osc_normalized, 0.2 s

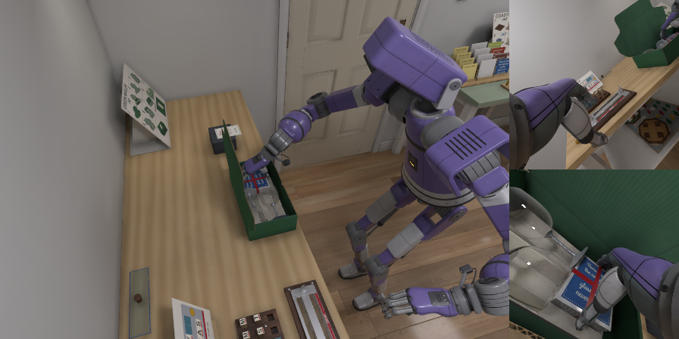R 562 -234 846, 1 -11 -99, 100 2 1, 96, tips 15 -14 122, 21 109 123, 4 107 125, -12 107 121. L 337 411 944, 39 -13 -91, -86 28 -42, 65, tips 15 -7 124, 21 -87 125, 4 -87 126, -13 -88 122. Base. Camera 774 638 1820, -17 -68 -71, -96 26 -2

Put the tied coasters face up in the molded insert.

[-0.005, -0.005, -0.009, 0.000, 0.001, 0.009, -0.90, 0.000, 0.000, 0.000, 0.000, 0.000, 0.000, 0.000, 0.000, 0.000, 0.000, 0.000, 0.000, 0.000, 0.000, 0.000, 0.000, 0.000, 0.000, -0.35, 0.000, 0.000, 0.000, 0.000, 0.000, 0.000, 0.000, 0.000, 0.000, 0.000, 0.000, 0.000, 0.000, 0.000, 0.000]
